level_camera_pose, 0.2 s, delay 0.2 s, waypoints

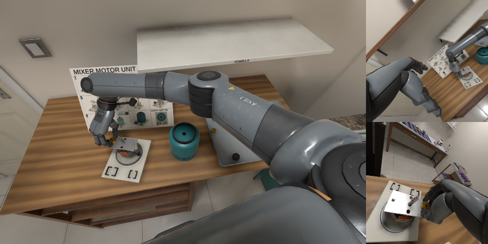R -279 563 333, 0 100 0, -48 1 -87, 16, tips 16 31 122, 25 66 124, 6 62 123, -13 40 64. L -423 104 136, -1 100 0, -1 0 -100, 96, tips 17 13 122, 29 -106 123, 6 -107 125, -18 -107 121. Base. Head -20 54. Camera 1590, 0 80 59, 100 0 0
R430641333500600500452501413016t500500500i500500500m500500500r500500500 L394526284499600500499500400096t500500500i500500500m500500500r500500500 B500500500 E500500

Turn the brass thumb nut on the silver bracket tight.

R430641333500600500412500453019t500498500i500501500m500501500
